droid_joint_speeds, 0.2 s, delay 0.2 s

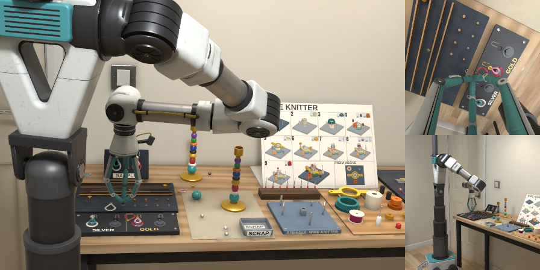R joints 48 40 -92 130 46 -89 -97, 340 -70 58, 1 0 -100, -99 -14 -1, 0, tips 0 -6 199, 6 3 200, -5 3 199. Torso joints 521. Base. Camera -911 -409 720, 94 9 -33, 12 -99 7

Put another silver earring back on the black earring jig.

[-0.07, 0.01, -0.12, -0.06, -0.16, 0.14, -0.18, 1.00, 0.000, 0.000, 0.000, 0.000, 0.000, 0.000, 0.000, 0.000, 0.000, 0.000, 0.000, 0.000, 0.00]
